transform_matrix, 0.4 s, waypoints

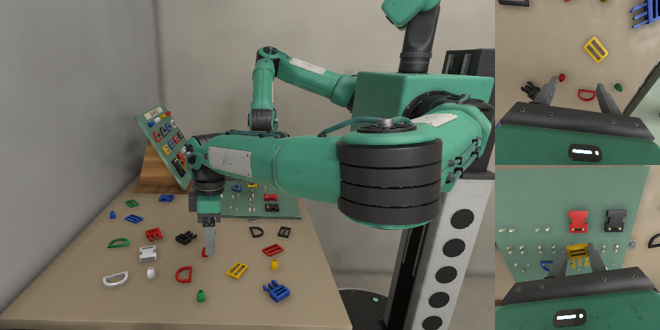R 454 -83 72, 0 0 -100, -16 99 0, 37. L 573 262 69, -1 0 -100, -9 100 0, 71. Base. Camera 493 850 453, 0 -95 -33, -100 -1 2
right matrix: -0.987 -0.162 0.001 0.454 -0.162 0.987 0.001 -0.083 -0.001 0.001 -1.000 0.072; gripper: 0.037
left matrix: -0.996 -0.090 -0.005 0.573 -0.090 0.996 -0.003 0.262 0.006 -0.003 -1.000 0.069; gripper: 0.071
base: 0.000 0.000 0.000

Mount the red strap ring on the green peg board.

right matrix: -1.000 -0.019 -0.003 0.363 -0.019 1.000 0.006 -0.083 0.003 0.006 -1.000 0.059; gripper: 0.027
left matrix: -0.994 -0.107 0.003 0.624 -0.107 0.994 0.001 0.301 -0.003 0.001 -1.000 0.045
